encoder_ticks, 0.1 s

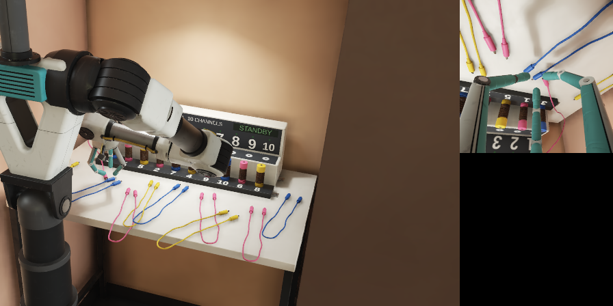R joints 47 25 -86 123 25 -91 13, 468 55 67, 40 13 -91, 16 96 21, 27, tips 0 -20 199, 17 10 199, -17 10 199. Torso joints 495. Base. Camera -886 -646 864, 88 19 -43, 25 -97 8
2584,2337,1067,3447,2332,1016,2201,27,0,-20,199,17,10,199,-17,10,199,495,0,0,2048

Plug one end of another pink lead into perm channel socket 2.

2646,2382,1028,3467,2436,1015,2044,27,0,-20,199,17,9,199,-17,10,199,495,0,0,2048
